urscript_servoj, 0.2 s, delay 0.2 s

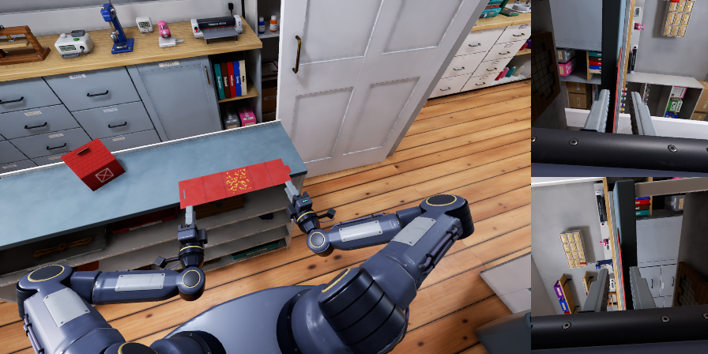R joints 70 76 38 134 -44 -72 28, 470 -236 7, 100 7 -5, -5 0 -100, 24. L joints 45 94 38 133 -35 -96 13, 465 104 8, 100 -7 -4, 4 -1 100, 24. Torso joints 436. Base. Camera 45 -23 644, 60 -18 -78, -29 -96 0
servoj([1.2170, 1.3197, 0.6663, 2.3377, -0.7675, -1.2537, 0.4832]) # right
rq_move(199) # right
servoj([0.7830, 1.6326, 0.6689, 2.3164, -0.6068, -1.6823, 0.2230]) # left
rq_move(199) # left
set_torso([0.436])
set_base([0.000, 0.000, 0.0000])

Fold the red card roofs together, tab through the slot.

servoj([1.1506, 1.4012, 0.6997, 2.2314, -0.7461, -1.2999, 0.4625]) # right
rq_move(206) # right
servoj([0.7422, 1.6748, 0.7158, 2.1877, -0.5987, -1.6875, 0.2372]) # left
rq_move(206) # left
